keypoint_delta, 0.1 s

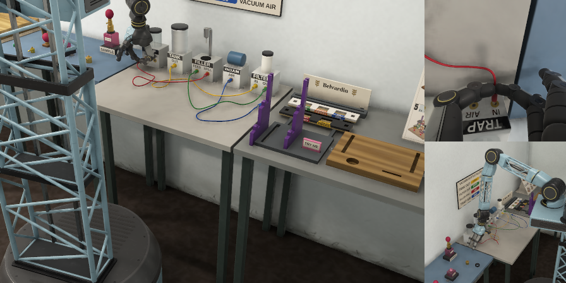R -293 795 1971, -4 98 20, -86 -14 50, 0, tips 0 -12 158, 30 94 176, 0 8 162, -30 94 176. Camera 830, 1 52 86, 100 -3 0

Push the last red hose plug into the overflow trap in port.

R502502503t500509495i500500500m500485490r500500500
